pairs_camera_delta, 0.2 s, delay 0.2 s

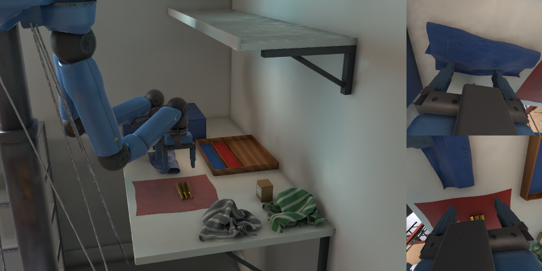R -89 110 1575, 1 94 35, 97 -9 21, 90. L -185 66 1730, 2 94 35, 23 34 -91, 90. Base. Camera 709, -1 -94 -35

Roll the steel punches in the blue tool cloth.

R: position x=+0 y=+0 z=+0 | L: position x=-5 y=+3 z=+1 rotation rx=-0.3 ry=-0.2 rz=+0.5 grip=-3 | base forward=+0 left=+0 turn_left=+0.0
